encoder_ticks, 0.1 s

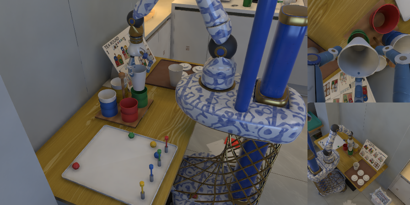R joints -2 21 -2 121 1 38 -19, 444 0 950, 1 0 -100, 95 32 1, 80, tips 0 -48 146, 42 24 147, -42 24 147. Torso joints 571. Base. Camera -36 970 1558, 30 -74 -60, -93 -37 -1
2029,2284,2027,3427,2056,2475,1828,80,0,-48,146,42,24,147,-42,24,147,571,0,0,2048

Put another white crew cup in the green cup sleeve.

2032,2310,2028,3432,2058,2444,1824,76,0,-46,146,41,23,147,-41,22,147,571,0,0,2048
